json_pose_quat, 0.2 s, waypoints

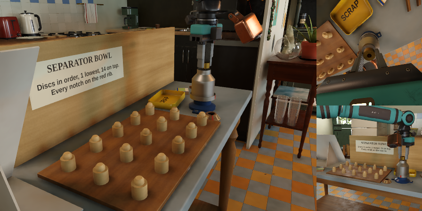R 365 -554 154, 1 -1 -100, -52 -85 0, 32. Camera 334 259 306, 21 -91 -35, -98 -22 -1
{"arm": {"position": [0.365, -0.554, 0.154], "rotation": [0.003, 0.963, -0.269, 0.003], "gripper": 0.032}}

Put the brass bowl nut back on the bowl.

{"arm": {"position": [0.365, -0.554, 0.152], "rotation": [0.003, 0.921, -0.389, 0.002], "gripper": 0.022}}
